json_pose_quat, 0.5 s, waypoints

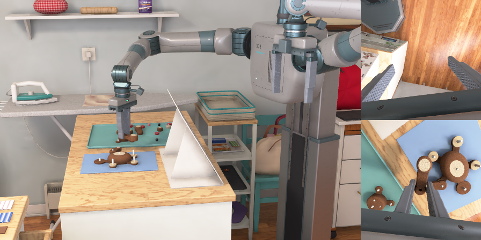R 617 -318 86, 0 -1 -100, 88 48 0, 28. L 407 456 398, 0 0 -100, 0 100 0, 128. Base. Camera 1360 1517 736, -46 -84 -29, -87 48 -1
{"right": {"position": [0.617, -0.318, 0.086], "rotation": [0.000, 0.512, 0.859, -0.003], "gripper": 0.028}, "left": {"position": [0.407, 0.456, 0.398], "rotation": [0.001, 0.000, -1.000, 0.000], "gripper": 0.128}, "base": [0.000, 0.000, 0.000]}

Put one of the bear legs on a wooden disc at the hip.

{"right": {"position": [0.628, -0.188, 0.076], "rotation": [-0.002, 0.395, 0.919, 0.001], "gripper": 0.027}}
